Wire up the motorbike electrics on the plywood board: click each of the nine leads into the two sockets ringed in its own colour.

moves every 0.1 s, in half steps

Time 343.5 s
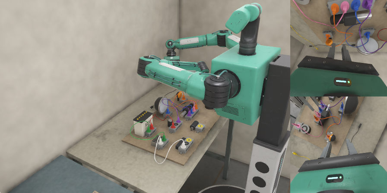C528 R537680661496582442400500507050e629621670 L557689615470585542419500442022e496619549

R444522462477530503500e472530494
R440526461478530505500
R436532459481532505500
R431540458482532507500
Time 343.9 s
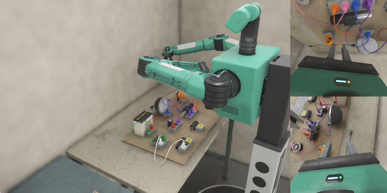C528 R524686653480571433404500529050e624628668 L557690615470585542419500442022e496619549

R429550457482532507500
R429560457483532508500
R436572459486528508500
R445580460488524507500e465560479
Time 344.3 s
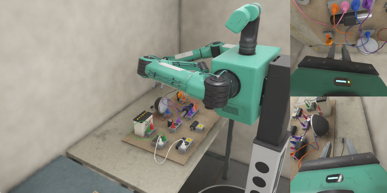C528 R509699645461561431413500550050e619640666 L557690615470585542419500442022e496619549

R461582467492516506500
R474576474498508504500
R486558483500504503500
R493536488
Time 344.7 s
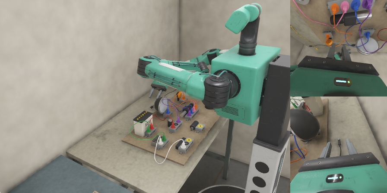C528 R503715640454557432417500556050e614650662 L557689615470585542419500442022e496619549

R498518491
hold
R502500499
hold
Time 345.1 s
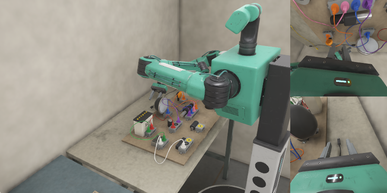C528 R502718640454557432417500556050e613652661 L557689615470585542419500442022e496619549

hold
hold
R497504490502500499470
R493510482
R488520476
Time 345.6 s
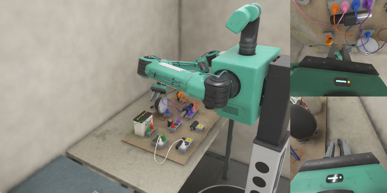C528 R502719639454558432417500556026e612653660 L557690615470585542419500442022e496619549

R487526474500502500500
R490528478
R494528487
R498522491
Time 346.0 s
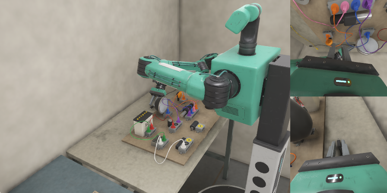C528 R499725634453558433418500557020e609657658 L557690615470585542419500442022e496619549

R499514496
R500506497
hold
hold
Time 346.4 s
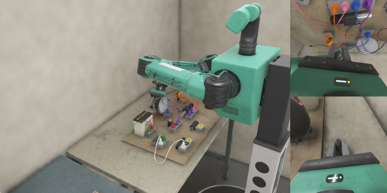C528 R499727634453557433418500557020e609658657 L558689615470585542419500442022e496619549

hold
hold
R500498497500500500480
hold
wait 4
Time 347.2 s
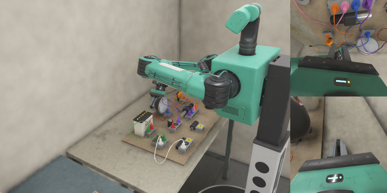C528 R499727634453557432418500557011e609658657 L557690615470585542419500442022e496619549

R505476503502500499500
R512452511504500499500
R523430525506496498500
R530420535509494495500e521438527
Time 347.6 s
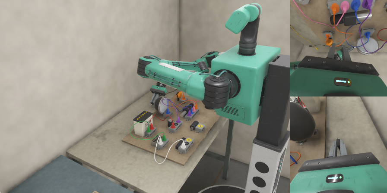C528 R501719637454559434417500556011e612652661 L557690615470585542419500442022e496619549

R536416545512492493500e518428526
R538414551514492492500
R541416554515492490500
R544418555517490489500
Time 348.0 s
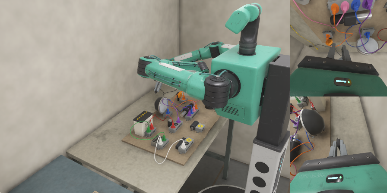C528 R510701648462568438415499552011e619637666 L557690615470585542419500442022e496619549

R544418555517488489500
R543418557520490489500
R543420557520490489500e514436504 Le499504498
R546420558518490491500e512440503
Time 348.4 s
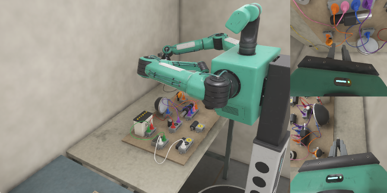C528 R519684661472579445411500545011e624623668 L557690615470585542419500442022e496619549

R545420556519488492500e508446501
R545420559521488491500
R545422559521490491500
R545420556519490492500
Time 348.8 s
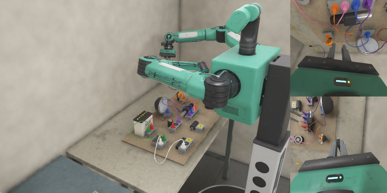C528 R528669672480586453408500539011e628611669 L557690615470585542419500442022e495619549

R546420558519490492500
R546420558522490493500 L499498498
R545420556522490493500e503452490 L489492499501504502500
R542416553522488493500e500450487 L478486502505508503500
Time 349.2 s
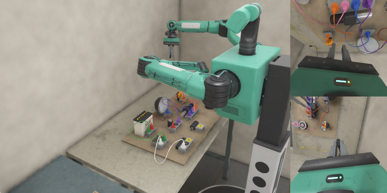C528 R540651687489594467405500531011e631601667 L557689615470585543418500443022e495619549

R541408544525486493500 L465484505509512505500
R538404531526484494500 L453484509509516505500
R531400513529480495500 L442484513511516507500
R522400493529478495500 L433486518513516507500e464488452
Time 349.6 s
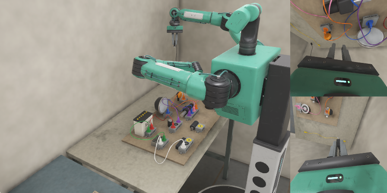C528 R547633695496598482402499521011e634590664 L549686618471581550413500450022e488616541

R508406465527476496500 L431490522512516506500e467488452
R498414446526476497500e500446477 L431494522512514506500
R488424428524476498500e496448475 L429498523512514506500
R482436417520478499500e490456478 L430502525512512506500
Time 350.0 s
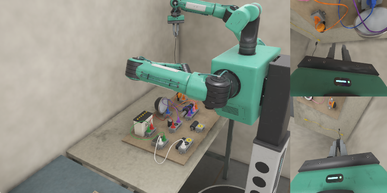C528 R547612685500600504400500501011e635578660 L532685624474574562408500461022e481614531

R476446409517478499500e484464477 L430504525511510504500
R473450409516480500500e477464475 L433504525511510504500
R474452406515480503500e477466475 L435506524511510504500
R474452406514480504500e476466473 L442504521510508503500
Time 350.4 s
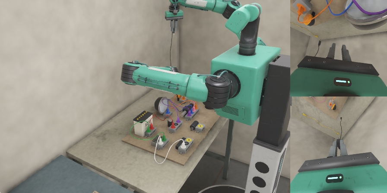C528 R541601666498599517401500486011e633570654 L517687630477568569405500469022e476617523

R477458416512482503500e475468472 L453502517507506502500
R480464427511484501500 L461504516507504502500
R486474447508488501500 L472502510
R490480465505492503500 L482502507503502500500
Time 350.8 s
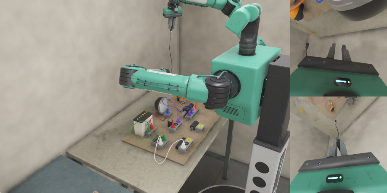C528 R536594651494597525403501474011e629564649 L508688634478565573404500472022e475619520

R496490483
hold
hold
L500498497
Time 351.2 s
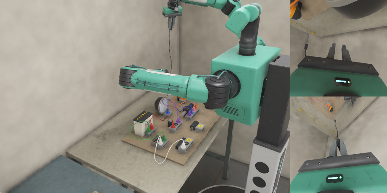C528 R535593649493596525404500473011e628563649 L507688635479565573404500472022e474619520

hold
hold
hold
hold
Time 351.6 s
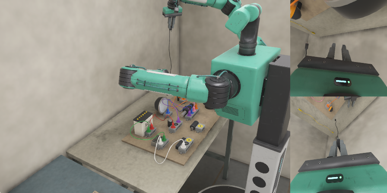C528 R535593649493596525404500473011e628563649 L507688635479564573404500472022e474619519

hold
hold
hold
hold
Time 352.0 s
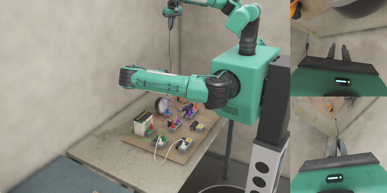C528 R535593649493596525404500473011e628563649 L507688635479565573404500472022e474619519

hold
hold
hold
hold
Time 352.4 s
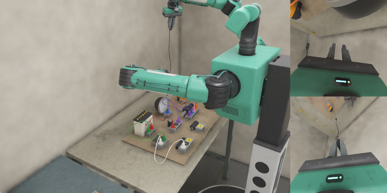C528 R535593649493596525404500473011e628563649 L507688635479565573404500472022e474619519

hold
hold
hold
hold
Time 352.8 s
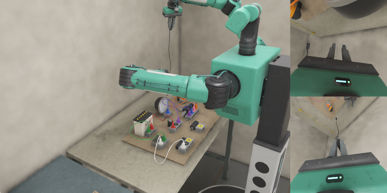C528 R535593649493596525404500473011e628563649 L507688635479565573404500472022e474619519

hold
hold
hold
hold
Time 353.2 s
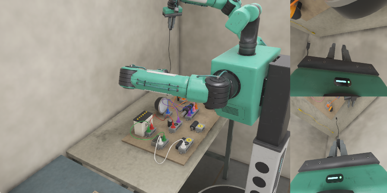C528 R535593649493596525404500473011e628563649 L507688635479565573404500472022e474619519

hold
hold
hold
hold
